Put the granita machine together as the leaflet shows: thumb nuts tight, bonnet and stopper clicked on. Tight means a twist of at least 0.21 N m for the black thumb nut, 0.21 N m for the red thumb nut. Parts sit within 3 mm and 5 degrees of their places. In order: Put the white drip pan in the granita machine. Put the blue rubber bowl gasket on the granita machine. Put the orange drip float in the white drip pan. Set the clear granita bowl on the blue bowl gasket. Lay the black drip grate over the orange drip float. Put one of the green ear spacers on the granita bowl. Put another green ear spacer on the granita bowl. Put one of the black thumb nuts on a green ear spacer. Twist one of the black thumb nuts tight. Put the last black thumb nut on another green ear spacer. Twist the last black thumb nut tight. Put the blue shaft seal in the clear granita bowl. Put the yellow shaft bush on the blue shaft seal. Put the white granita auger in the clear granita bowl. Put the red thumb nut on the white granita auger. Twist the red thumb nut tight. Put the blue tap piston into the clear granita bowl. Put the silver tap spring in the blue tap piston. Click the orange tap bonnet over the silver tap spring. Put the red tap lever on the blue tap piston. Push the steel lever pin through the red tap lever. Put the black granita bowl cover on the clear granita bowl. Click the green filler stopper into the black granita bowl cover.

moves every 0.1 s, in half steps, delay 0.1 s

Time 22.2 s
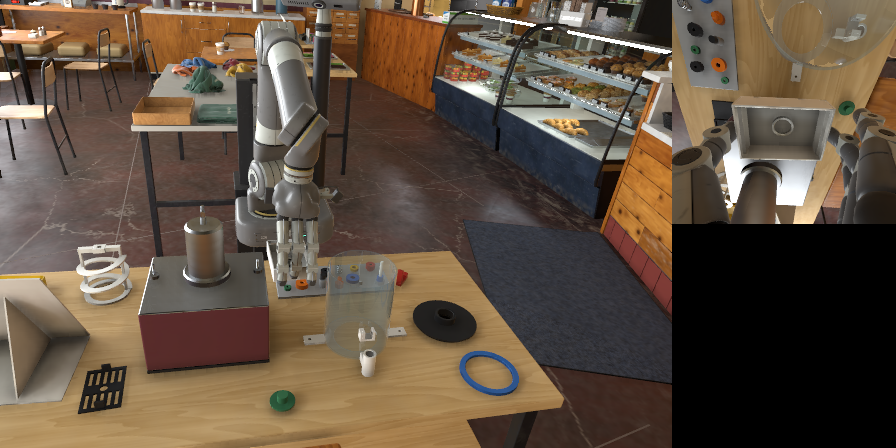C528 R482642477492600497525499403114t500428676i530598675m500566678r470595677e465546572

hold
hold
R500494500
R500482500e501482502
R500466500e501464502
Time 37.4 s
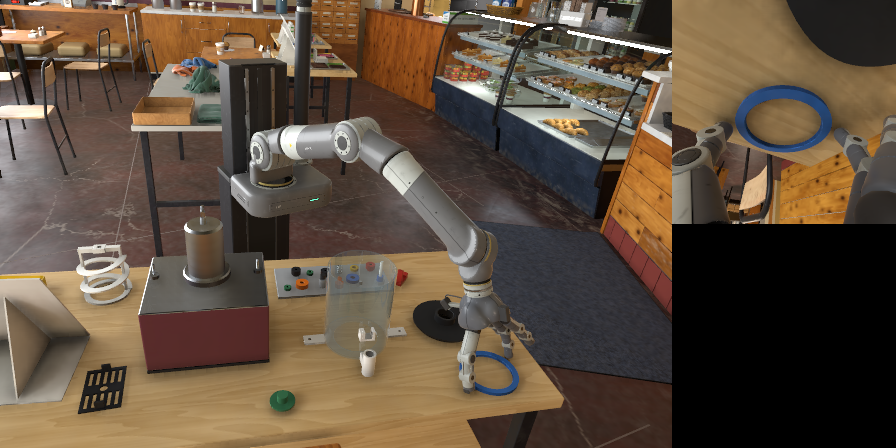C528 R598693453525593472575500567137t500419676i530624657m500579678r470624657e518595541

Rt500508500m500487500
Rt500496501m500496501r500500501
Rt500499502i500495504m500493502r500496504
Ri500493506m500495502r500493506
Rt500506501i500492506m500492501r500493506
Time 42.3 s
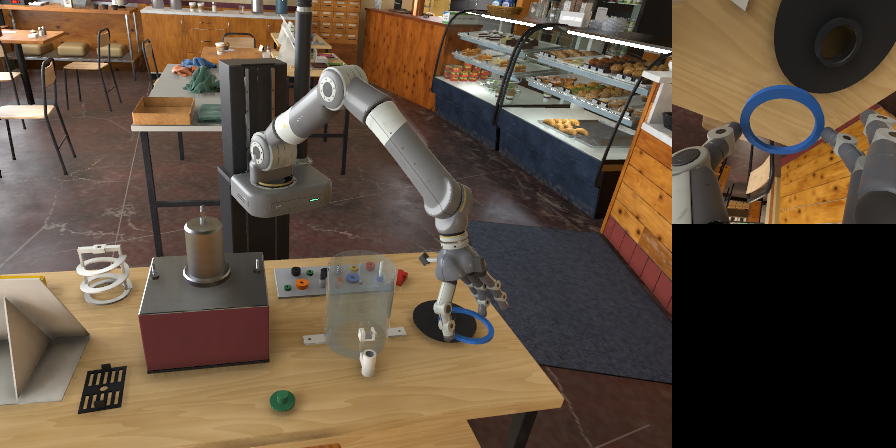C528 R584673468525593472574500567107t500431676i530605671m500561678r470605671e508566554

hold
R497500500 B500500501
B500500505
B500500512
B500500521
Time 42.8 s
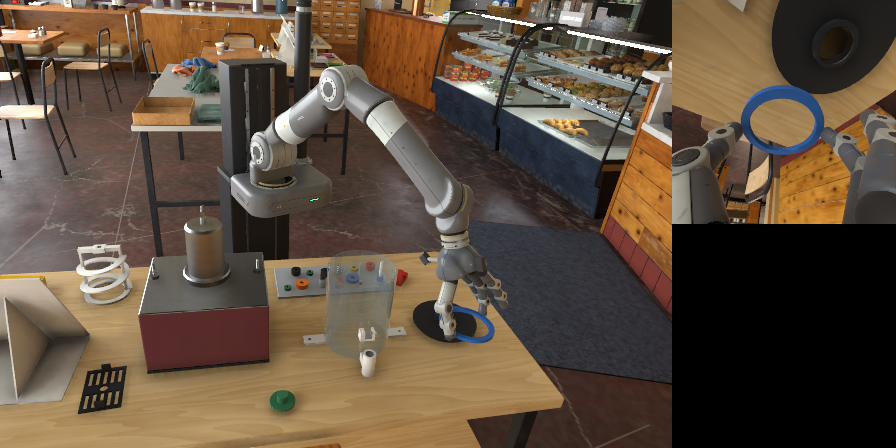C528 R586673469526593472574500567105t500432676i530605671m500561678r470605671e508566554

R503498500 B500500530
B500500538
R501500502 B500500545
B500500552
R500500503 B500500558
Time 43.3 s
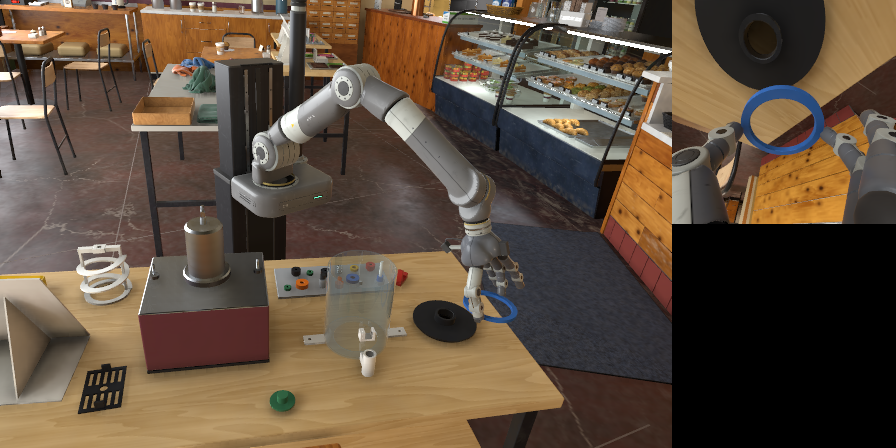C528 R606673490529593476564500577105t500432676i530605671m500561678r470605671e516567562

B500500564
R501498502 B500500569
B500500573
B500500576
B500500578
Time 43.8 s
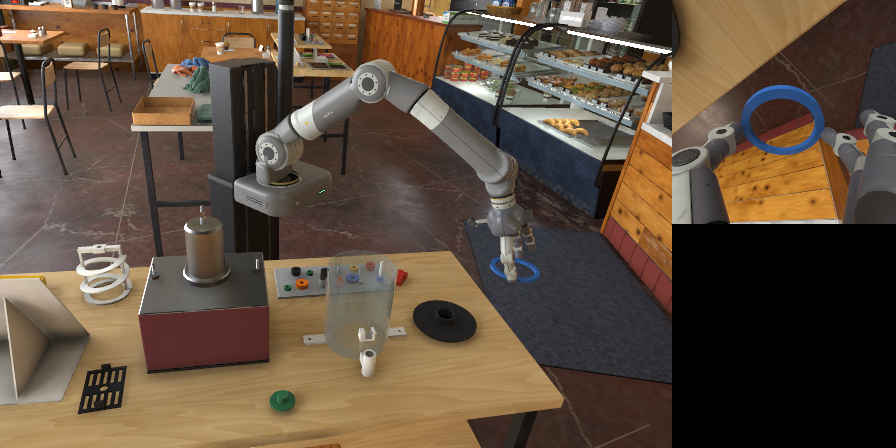C528 R636673536534593485541500591105t500432676i530605671m500561678r470605671e529567581

B500500579
B500500580
B500500579
B500500578
B500500576
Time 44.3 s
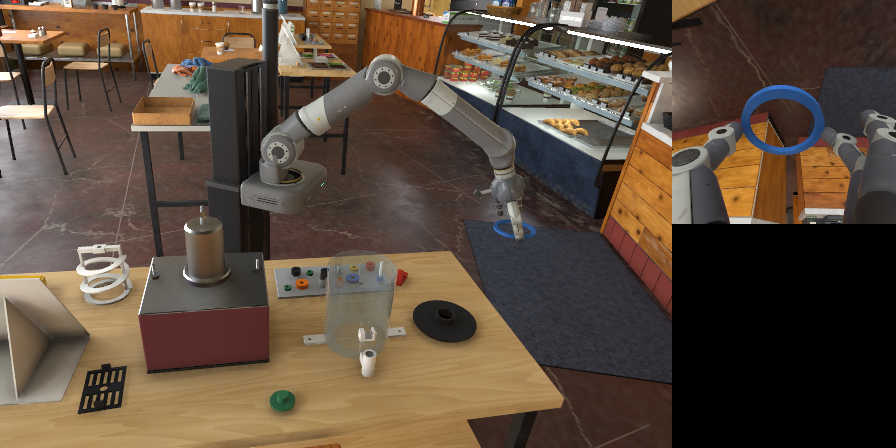C528 R653673596537593496512500599105t500432676i530605671m500561678r470605671e538567607

B500500572
B500500567
B500500562
B500500557
B500500550
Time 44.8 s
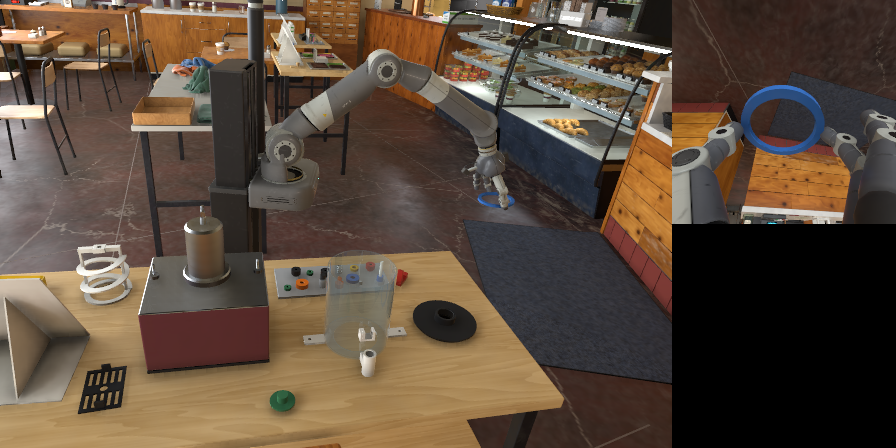C528 R653673651537593506485500599105t500432676i530605671m500561678r470605671e539567632

B500500543
R500500497 B500500535
B500500527
R500500497 B500500519
B500500510
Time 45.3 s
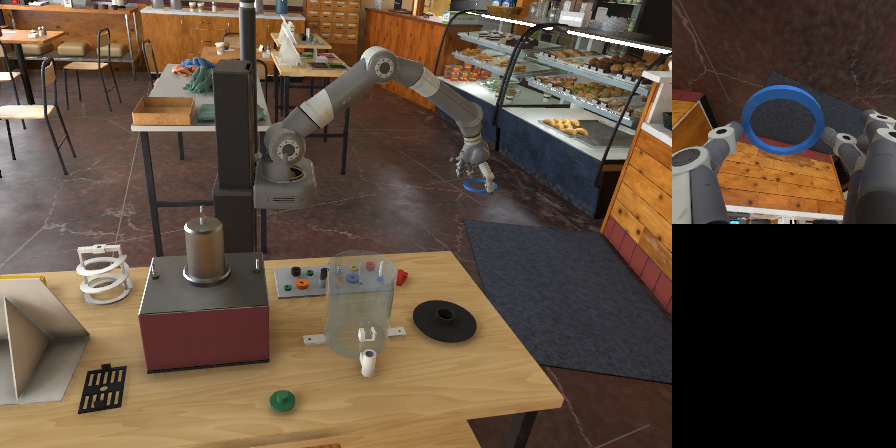C528 R647673679536593511471500596105t500432676i530605671m500561678r470605671e537567645

R500498497 B499500503
B494500500
B486500499
R497498500 B478500499
B471500500
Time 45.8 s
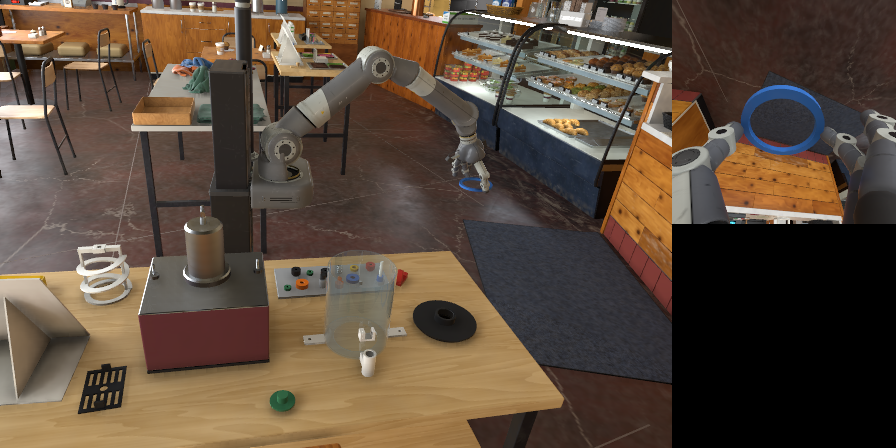C528 R642673680536593511470500595105t500432676i530605671m500561678r470605671e533567646

B465500500
B459500500
B452500500
B447500500
B442500499
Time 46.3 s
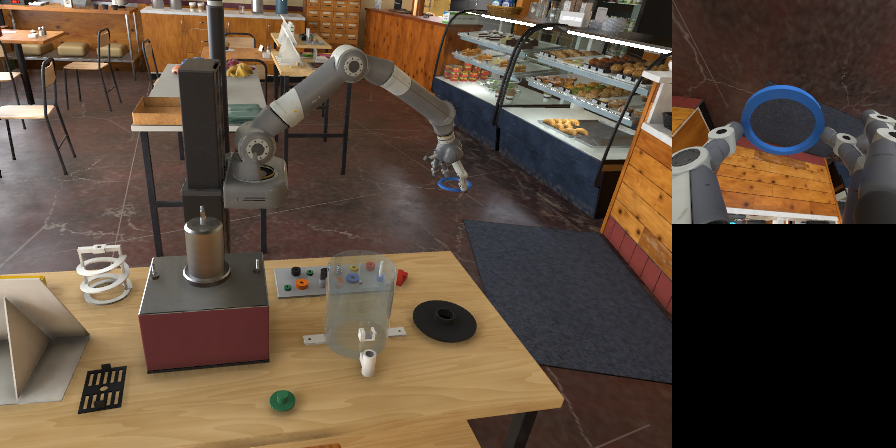C528 R620673677536593511470500595105t500432676i530605671m500561678r470605671e512567644

B438500499
B435500500
B433500500
B432500500
B431500500
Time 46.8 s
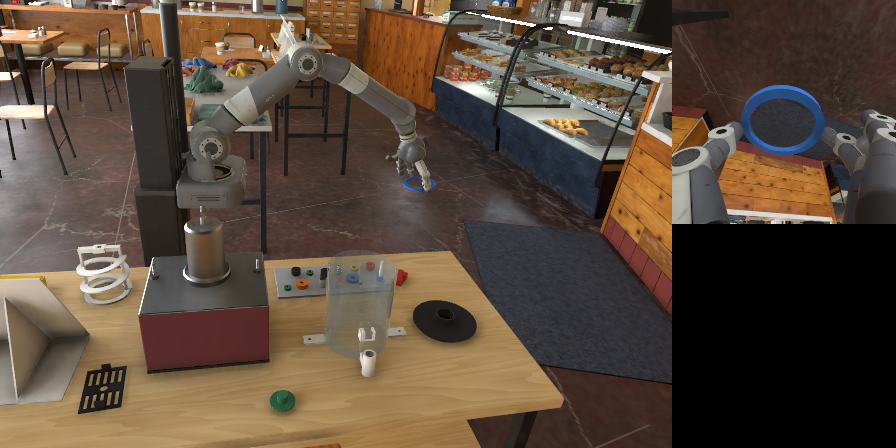C528 R584673673536593511470500595105t500432676i530605671m500561678r470605671e478567639

B431500500
B432500500
B433500500
B436500500
B440500500
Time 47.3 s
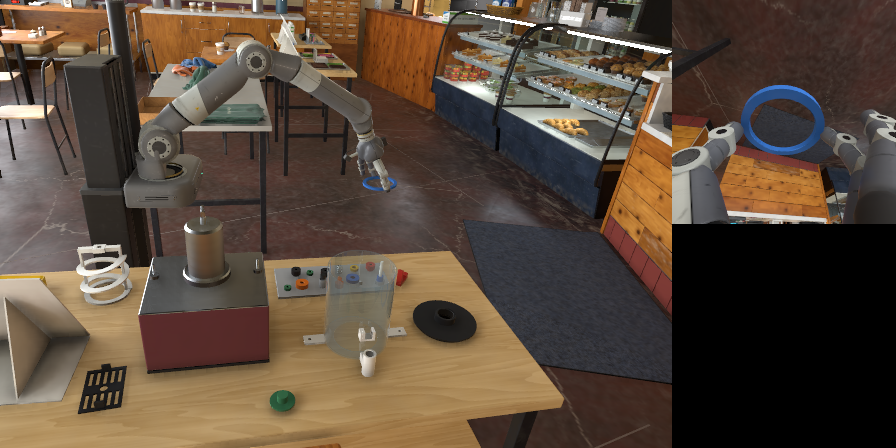C528 R546673668536593511470500595105t500432676i530605671m500561678r470605671e440566635

B444500500
B449500500
B454500500
B461500500
B467500500
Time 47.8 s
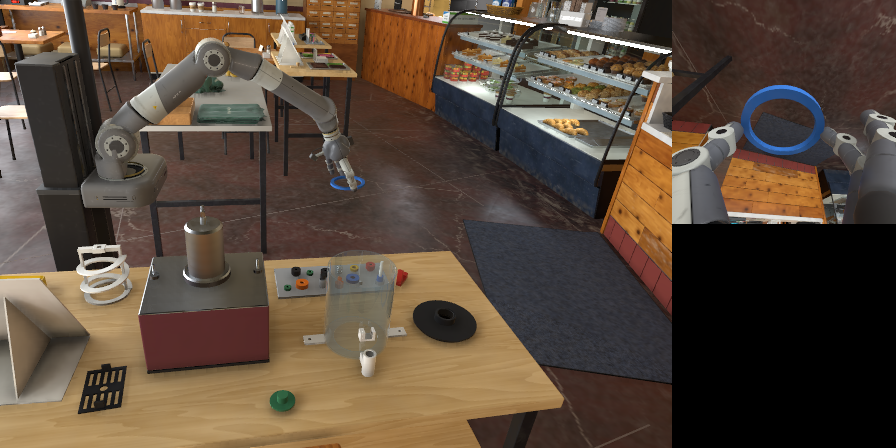C528 R517673665536593511470500595105t500432676i530605671m500561678r470605671e409566631

B474500500
B481500500
B489500500
B496500498
B500500490
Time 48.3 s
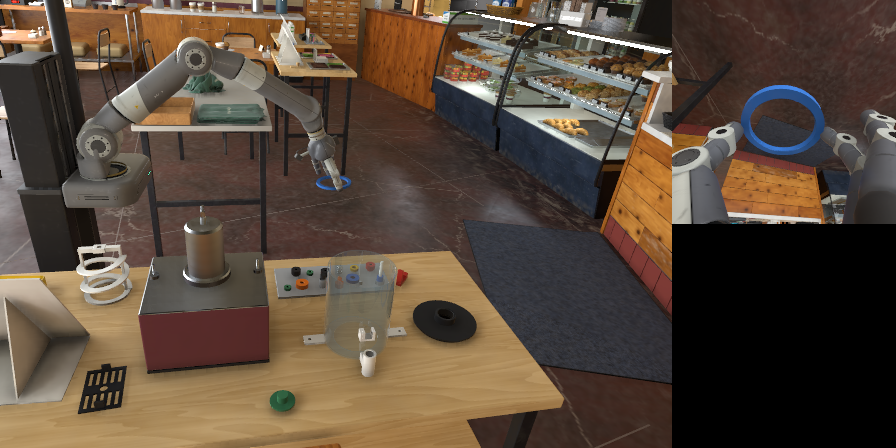C528 R506673664536593511470500595105t500432676i530605671m500561678r470605671e396566630

B500500476
R502500496 B500500461
R501498494 B500500448
B500500439
R500500497 B500500434
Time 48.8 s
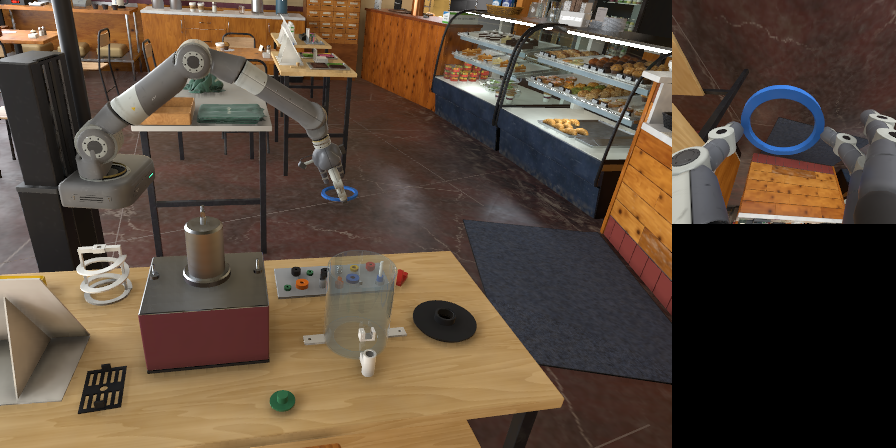C528 R513673636537593506484500599105t500432676i530605671m500561678r470605671e399567620

B500500432
B500500434
B500500440
R498498501 B500500450
B500500463
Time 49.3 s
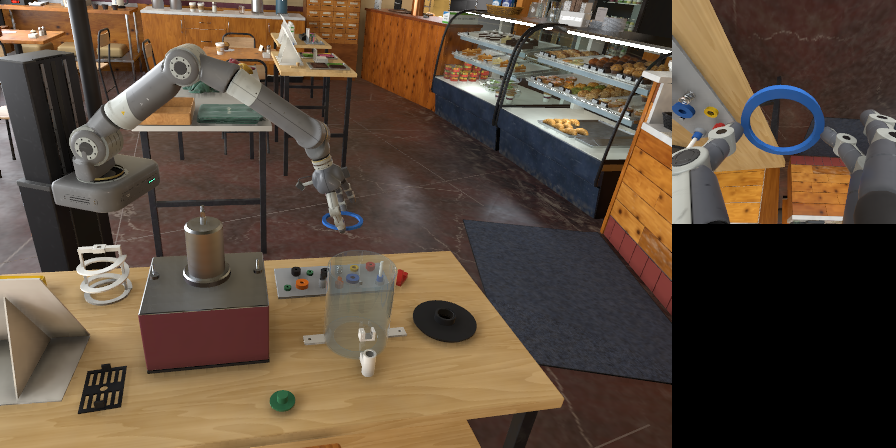C528 R514673585537593497508500600105t500432676i530605671m500561678r470605671e399567597

R500498503 B500500478
R501500504
R500500507
hold
hold
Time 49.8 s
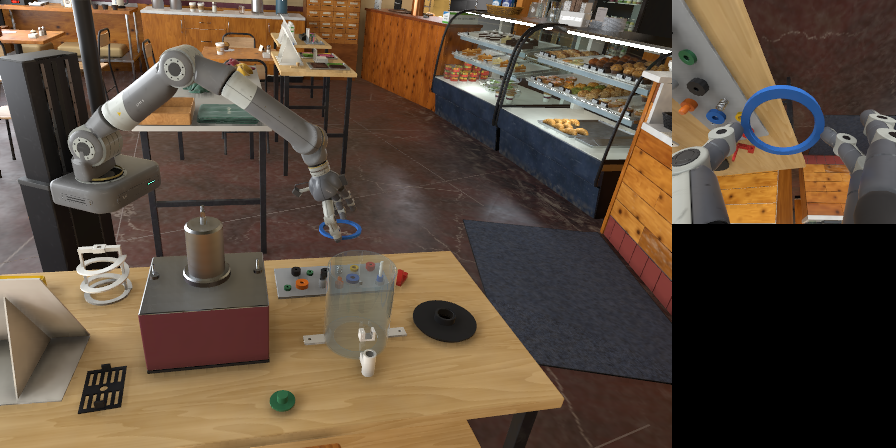C528 R512673575537593495514500599105t500432676i530605671m500561678r470605671e398567590

hold
hold
R488496491500502500500
R474492482500506500500t500502501i500502499m500495500r500502500
R453490468500514500500i500503499r500503499
R433492456500520500500i500504498r500504498
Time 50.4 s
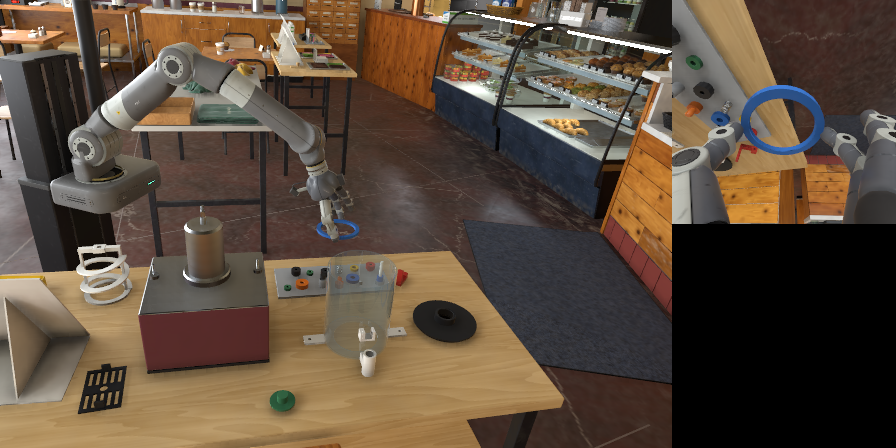C528 R510672573537593494516500599105t500432676i530605671m500560678r470606670e396564591

R417496445500528500500i500504498m500496500r500504498
R407496438500536500500i500504498r500504497
R405498439501542502500t500503500i500503498r500503498
R405500439500544503500i500503498r500502498
R404504438500546503500i500504497r500502498
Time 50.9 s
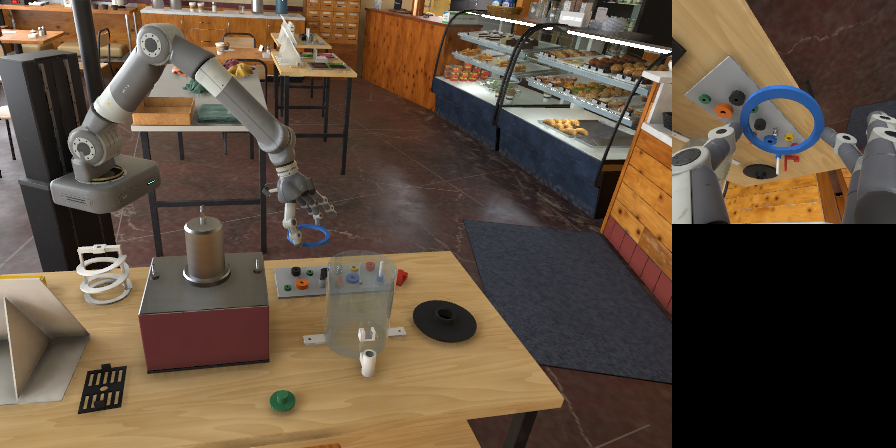C528 R486671558535592484545499590106t500431676i530612667m500561678r470611667e384552592

R405504439500548503500t500503500i500503498r500502498
R404502438500550503500i500503498
R405504439498550501500i500503498r500502499
R406506436498548501500i500503498e486490521
R406506436500544503500e491494515
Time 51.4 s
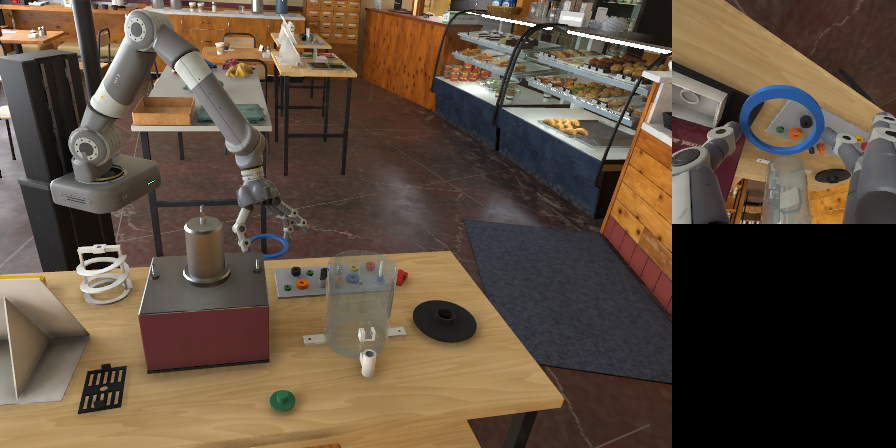C528 R459672540524593471580498560107t500430676i530617664m500561678r470614665e375546598

R410508438500540503500
R414510440500536503500
R424514445500528503500
R441518450498520501500
R463528463498514501500
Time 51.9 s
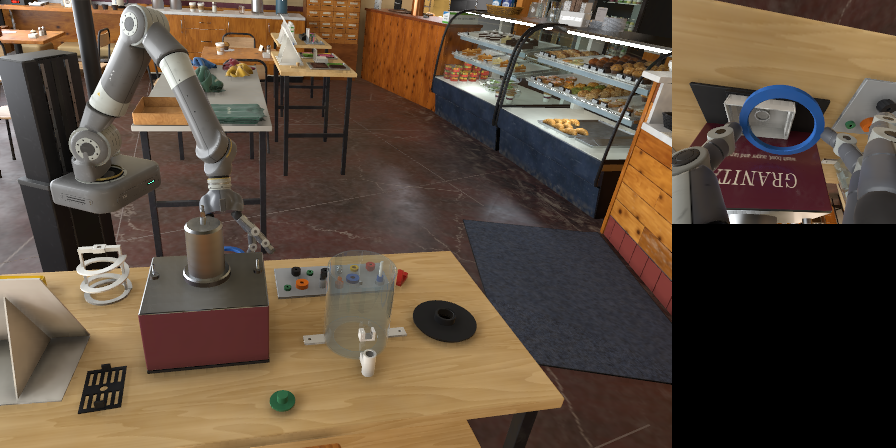C528 R434675523511593465596499528107t500430676i530617664m500561678r470615665e373545598

R483536478500508500500
R494532489
R498522497t500502500m500497500
R498514501t500501500i500501499m500499500
R501508502t500499500i500501500m500501500
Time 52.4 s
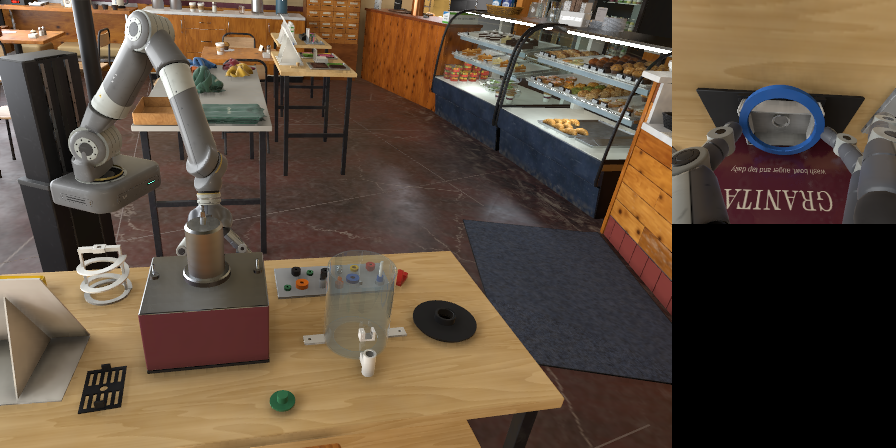C528 R429683517509593464598499521108t500430676i530617664m500561678r470615665e377548594

R500504500t500498500m500502500
R500502500497500500500t500497500i500501499m500503500
R498504501486502498500t500496500m500504500
R498506504476502496500t500489500i500504497m500513500r500505497e526516566
R498506507471500495500t500489500i500505496m500515500r500507495
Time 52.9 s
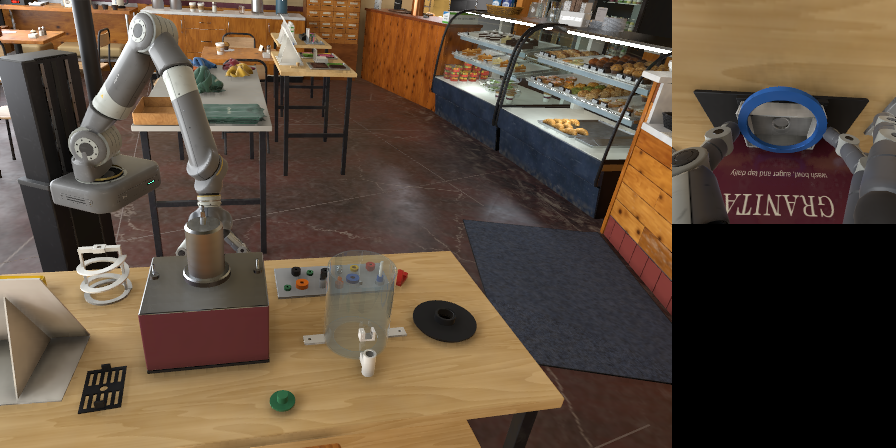C528 R429684517509591460598499520115t500427675i530617663m500565677r470615665e380549598

R498504504470498493500t500495500i500505496m500510500r500507494
R499504506470498493500i500503497r500505496
R498508504474500495500t500502500i500502498r500503497
R498508501479500496500t500506500i500502498m500496500r500502498
R500506500488500497500t500514500m500488500
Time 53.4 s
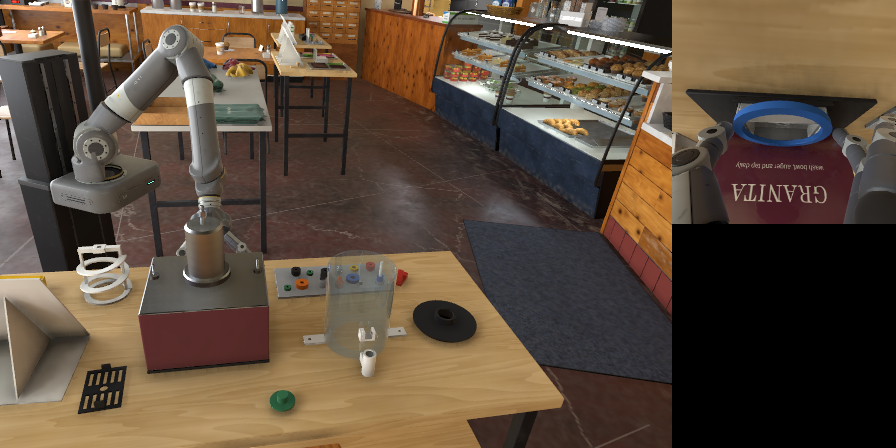C528 R428686518514577438598499521136t500420676i530621660m500578678r470624658e390561624

R500502500t500511500m500487500
R499500498497500500500t500497500m500499500
Rt500496501i500502498m500496501r500498502
Ri500500499r500495504
Rt500503501i500499500m500495501r500494505
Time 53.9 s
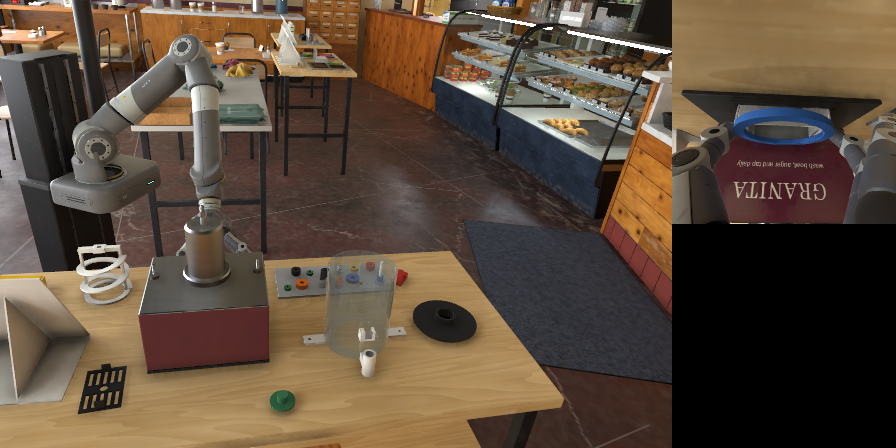C528 R428686518515573433598499521125t500423676i530621660m500572678r470624657e393567630

Rm500495501r500494505
Ri500503498
Rr500497502
R498488501
R500470503r500499501
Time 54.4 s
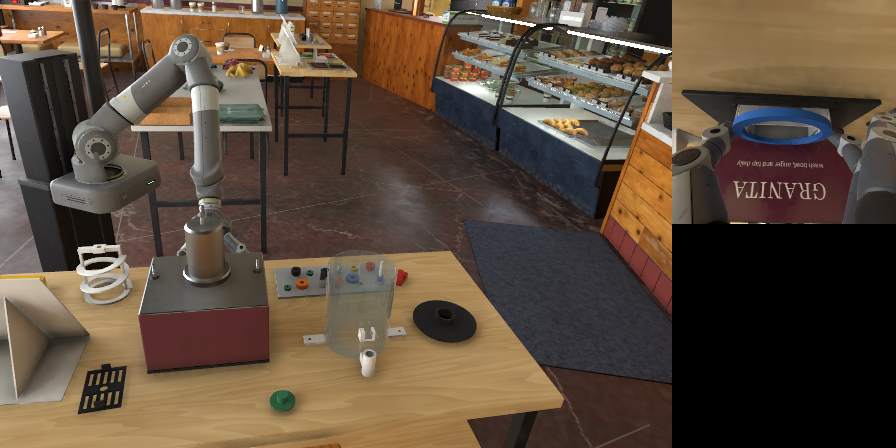C528 R428686518515573433598499521122t500424676i530617664m500569678r470617664e393567631

R497448510
R495428516
R496406518
R499388511
R500380500e414442496
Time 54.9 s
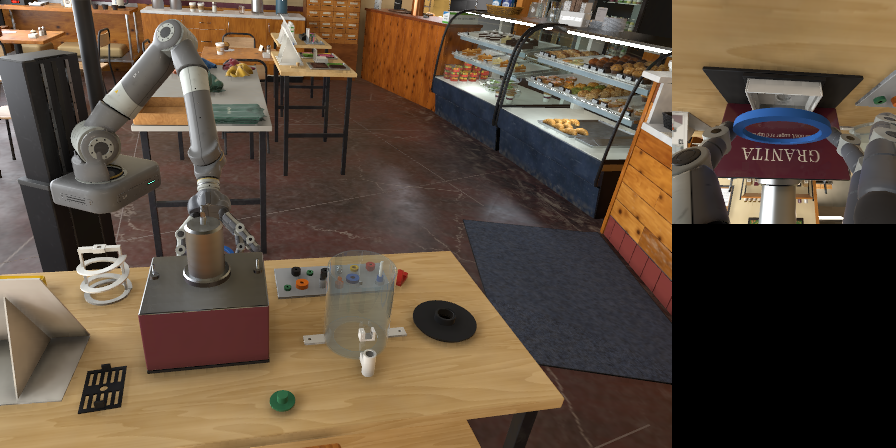C528 R427669521515573434598499521120t500425676i530618663m500568679r470616664e379555633

R504378489498502501500t500503500i500501499e419450487
R506382478e431460480
R508382468m500497500e442468474
R510384457e457474467
R512388447496502501500e472478461
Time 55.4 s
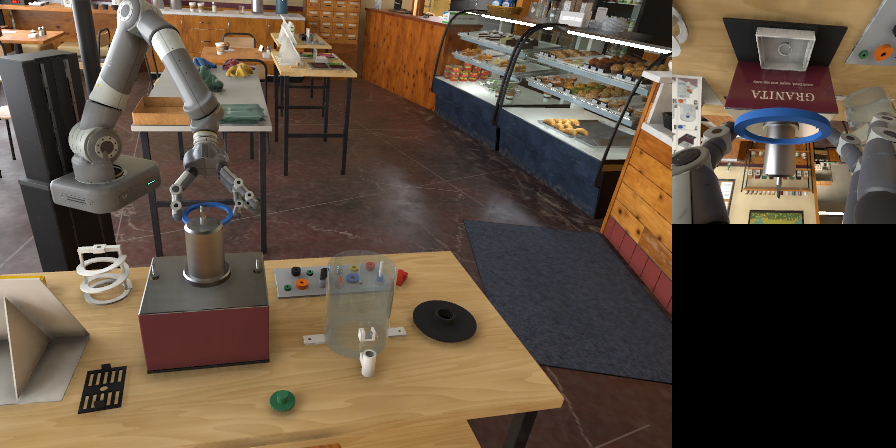C528 R428636518515573434598499521119t500426676i530616664m500568679r470616665e357541628

R516398435e489484453
R516408422e504492449
R516426417e531504461
R518448418e556516477
R519466423e563522480
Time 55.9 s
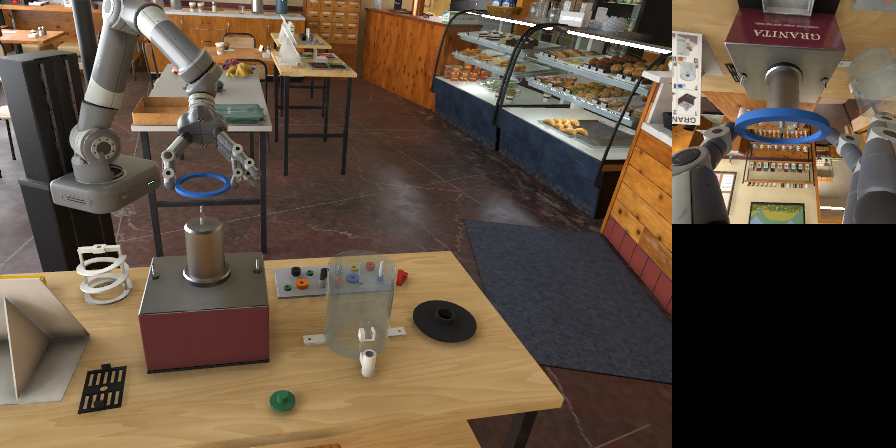C528 R432610499514573433598500520118t500426676i530616664m500567678r470616665e356538615

R515486425e553520467
R513508432
R509534455
R507560480
R504588495
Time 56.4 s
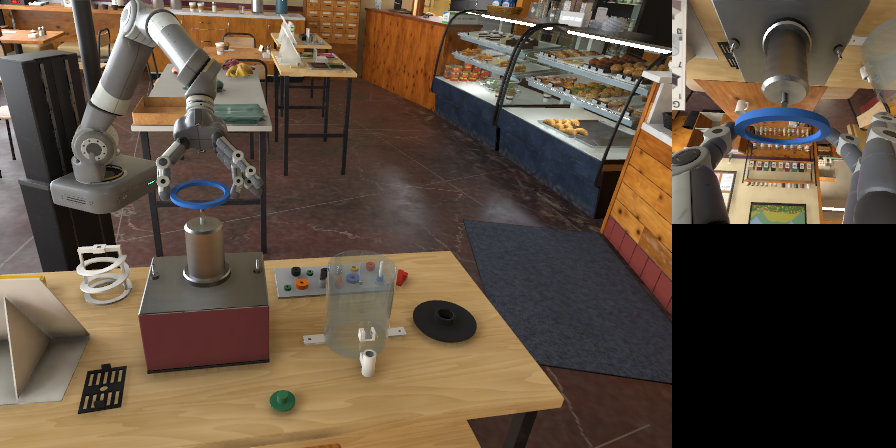C528 R436609480513573433598500520118t500426676i530616664m500567678r470616665e370543606

R500606500
R500606503
R501594504
R500578503
R498562504
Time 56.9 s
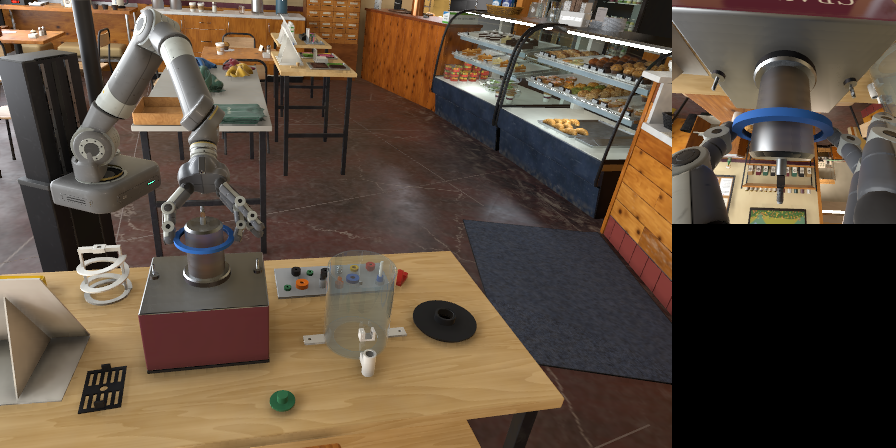C528 R436635479514572432598500520119t500426676i530616664m500568678r470616665e379549605

R498542504
R500526503
hold
hold
R498500501
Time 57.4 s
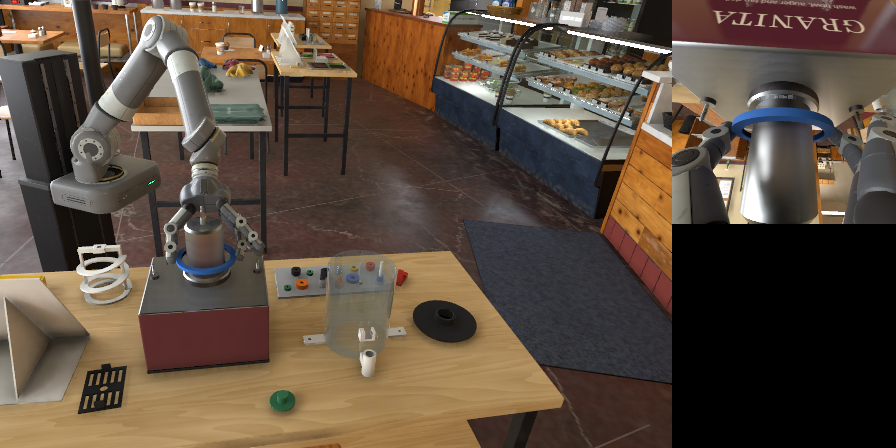C528 R436646479514572432598500520123t500425676i530616664m500571678r470616665e383552604

hold
hold
R500502500
R500506500
R497512500
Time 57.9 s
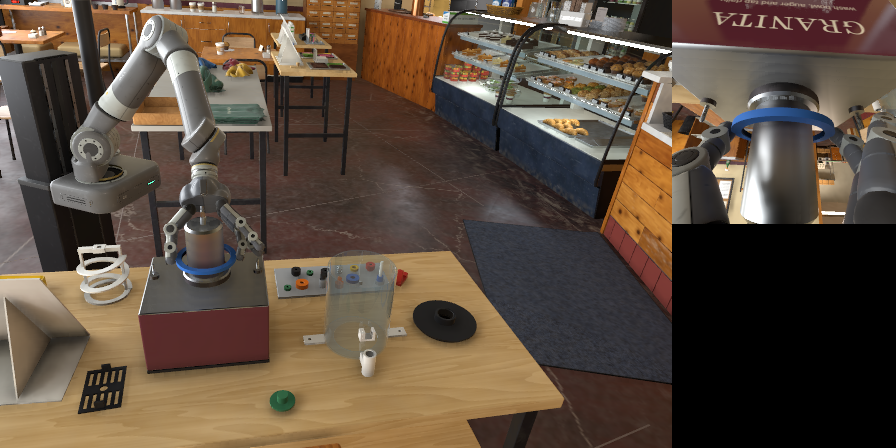C528 R436646480514572432598500520125t500424676i530616664m500572678r470616665e383552604

R497516500
R500522500
R500526500
R500522500
R500516500
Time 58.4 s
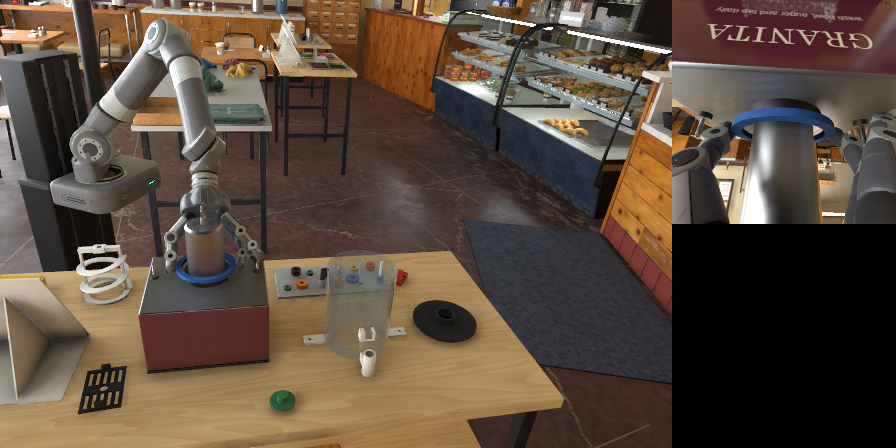C528 R436652479514572432598500520125t500424676i530616664m500572678r470616665e386554603

R501510502498500501500
R501508502
hold
hold
hold
R500500500500500500500
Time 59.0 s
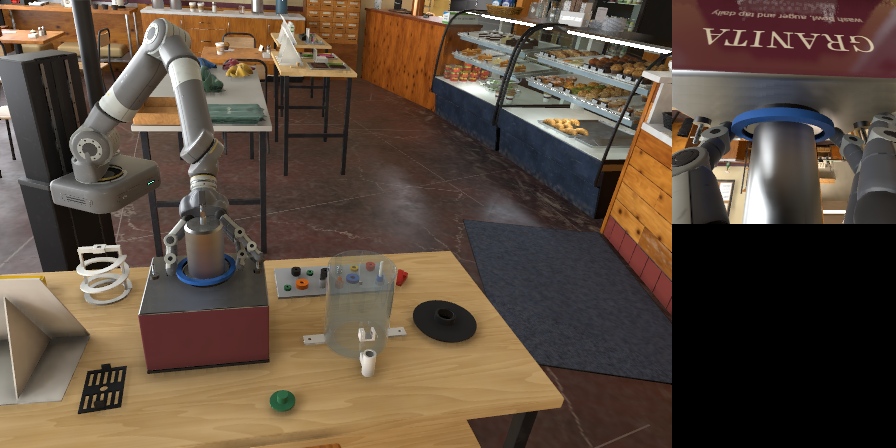C528 R436653479516572432598498520125t500424676i530617664m500572678r470616665e386554602

hold
hold
R503500500
hold
hold
